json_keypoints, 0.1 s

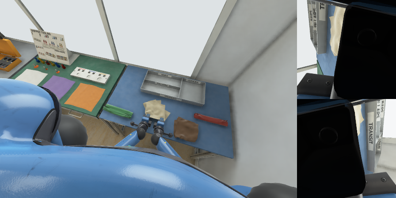R 429 12 38, 82 0 -57, 57 0 82, 3. L 429 125 39, 82 0 -58, -58 0 -82, 4. Base. Camera 95 20 898, 49 15 -86, 29 -96 0
{"right": {"points": [331.0, 12.0, 107.3, 422.6, 11.9, 28.9, 435.9, 11.9, 47.8]}, "left": {"points": [331.4, 124.6, 107.8, 422.6, 125.0, 29.0, 436.3, 125.0, 48.4]}, "base": [0.0, 0.0, 0.000]}

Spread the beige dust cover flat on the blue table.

{"right": {"points": [321.4, 13.2, 102.2, 412.1, 13.1, 22.4, 427.1, 13.1, 43.8]}, "left": {"points": [321.7, 125.9, 102.6, 414.0, 126.2, 25.3, 425.5, 126.2, 41.6]}}
